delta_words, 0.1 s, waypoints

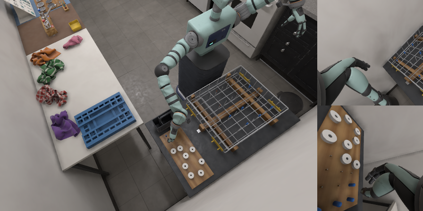R -33 1147 333, -33 94 8, -23 0 -97, 20, tips 13 23 105, 20 56 105, 5 56 105. L 641 735 784, 0 100 0, -52 0 85, 81, tips 13 10 103, 18 -89 104, 3 -90 105. Base. Camera 2101, -9 89 44, 100 10 0

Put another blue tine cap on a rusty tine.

R left 7 down 27 near 3 tipaway 0 open 1t500500500i500498500m500500500 L right 1 tipaway 0 B500500500
